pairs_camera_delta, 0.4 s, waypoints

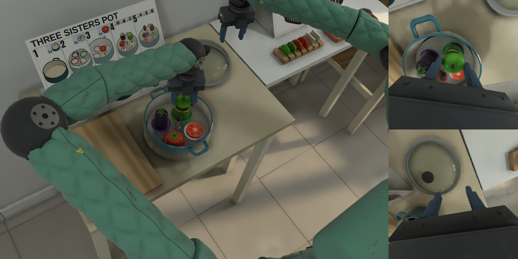R 128 -317 1374, -10 55 83, 95 -20 24, 58. L -34 -94 1280, -10 55 83, 99 -4 15, 52. Base. Camera 1917, 10 -55 -83

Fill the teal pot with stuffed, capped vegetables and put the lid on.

R: position x=+0 y=+0 z=+0 | L: position x=-2 y=+5 z=+7 rotation rx=+0.1 ry=+0.0 rz=+0.0 grip=-1 | base forward=+0 left=+0 turn_left=+0.0
